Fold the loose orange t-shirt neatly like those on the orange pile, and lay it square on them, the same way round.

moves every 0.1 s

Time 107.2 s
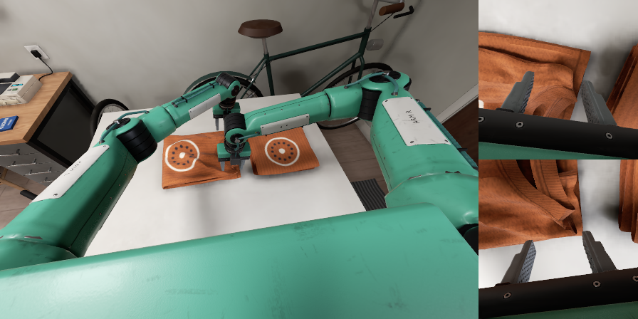C556 R498651340490599499598510515061e592570342 L492650392490599499598510515062e435588322 E491556

R503513499500500505505 L506512495499500505504
R501513499499500505500e509509496 L503513495499500505500
R500513499499500504500e505508497 L501514497
R499513499 L500513498500500502500
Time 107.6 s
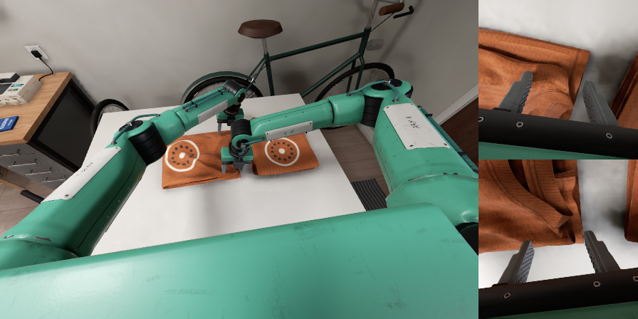C556 R498657340484599497597517515066e596574340 L494657391484599497598516515066e441590322 E491556

R499513499 L499512498
R499511499 L499511498
R500510499 L499510498
R500508499 L499508498
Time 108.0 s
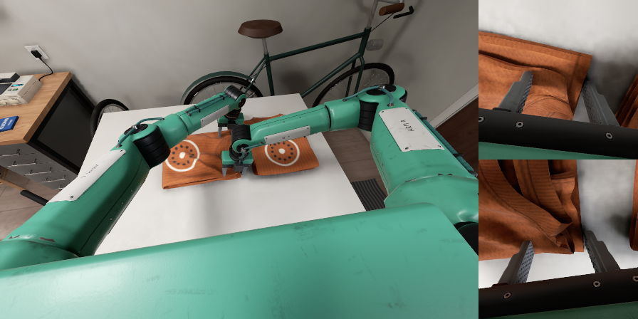C556 R498662340484599497598517515066e595577340 L494662391483599498597517515066e443592321 E491556

R499506499 L499506499
R499503499 L499505498
R499503499500500500497
R499503499500500501490 L499505499500500500500
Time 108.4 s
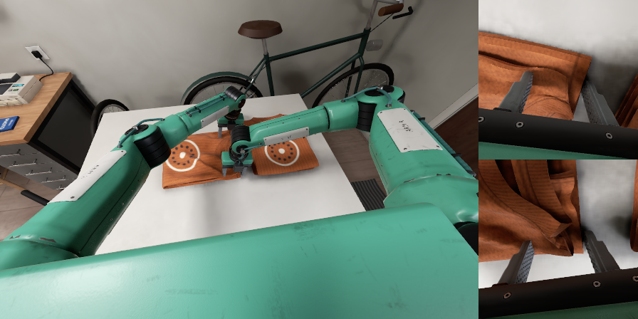C556 R498663341484599498598516515057e595578340 L494662392484599498598516515065e444593321 E491556

R499503499
R499503499499500501509
hold
R499503499500500500500
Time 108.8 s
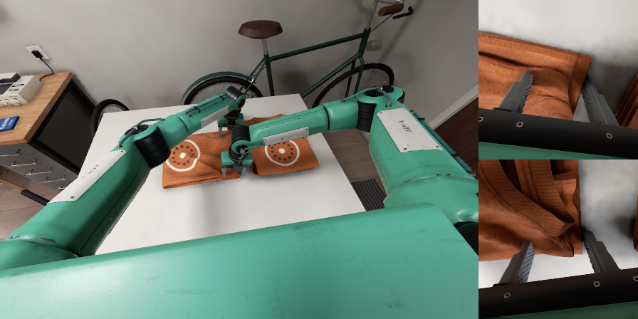C556 R498663341484599498597517515065e595578340 L494662392484599498598516515065e444593322 E491556

hold
R502503500
hold
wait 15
R500503500500500501500 L497504498499500502497
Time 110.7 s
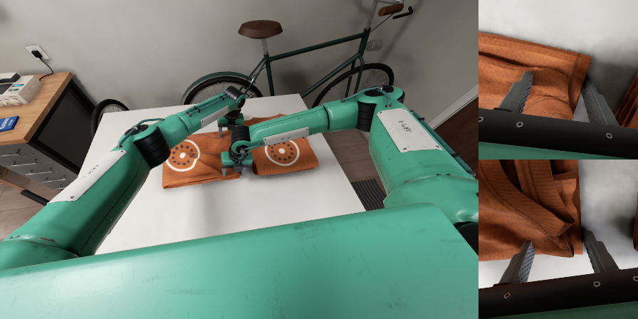C556 R498663341484599498597516515064e595578340 L494662392484599498598516515065e444593322 E491556

R499503499499500502490 L496504498499500503490
R498504499499500503490 L495503498499500504500
R495503499499500504490 L494502498500500504492
R494503499499500505500 L493502498500500504500
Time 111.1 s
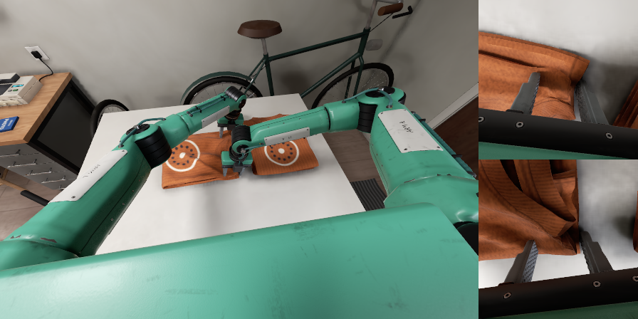C556 R497663341481598497597519515051e595578340 L492662392480598498597520514047e444593322 E491556

R492503498499500505490 L492502498499499504494
R492503498499500506490 L493502498499499505500
R492503498499500507490 L493502498499500506493
R493503498499500508494 L493502497499500507500
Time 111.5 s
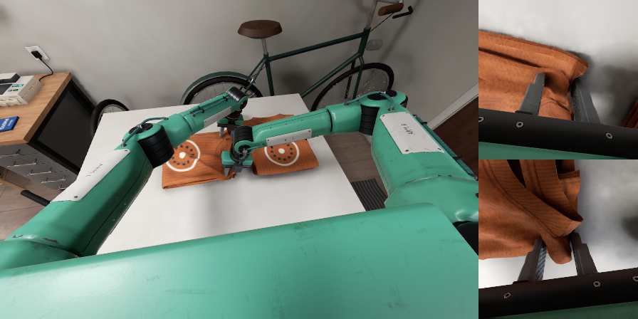C556 R495663340475597496596526514034e597580339 L491662391474597497595526515035e446592322 E491556

R493503498499500508494 L493502497499500508493
R493504498499499507490 L492502497498500506500
R491504498499499505490 L492501498499500503492
R492502498500500503494 L491501498
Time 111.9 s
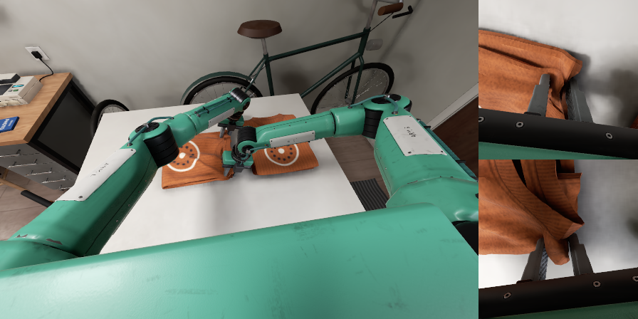C556 R494662340468595495593533514028e599582337 L489662391467594495593533514022e449591322 E491556

R491502498500500502490 L493500498500500501492
R492502498500499502490 L494499498
R495500499 L496499498
Re496497502 L497500498500500500492
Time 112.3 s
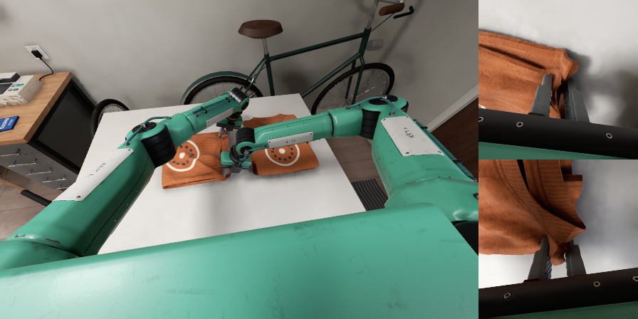C556 R492663339466594495593535515016e599583337 L487662390466594495593534514017e448591321 E491556

L498500498500500500492
L499501499500500500503
L499501499
L499501498500500499500
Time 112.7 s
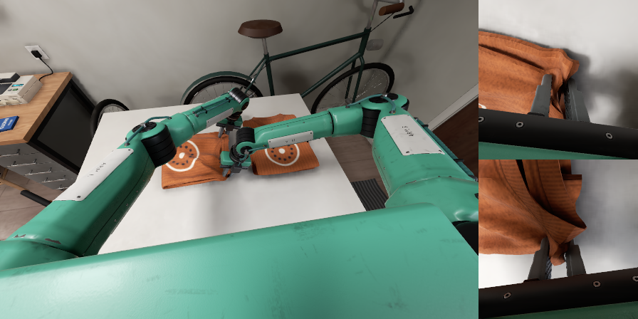C556 R492663339465594495593535515016e599581338 L487662390465594495593535514018e448591321 E491556

hold
L499500499
hold
R500500499
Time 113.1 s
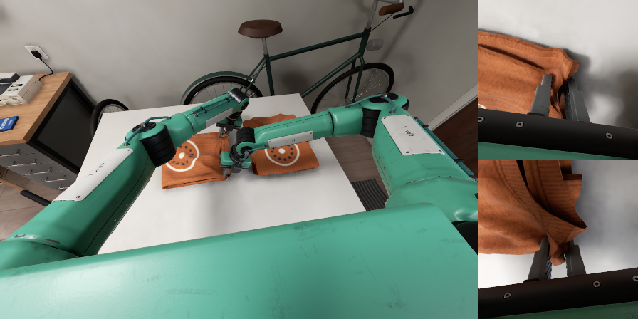C556 R492663339465594495592535515016e599581338 L487662390466594495593535514018e448591321 E491556

R499499499500500500500 L499499499500500500500
hold
hold
hold
hold
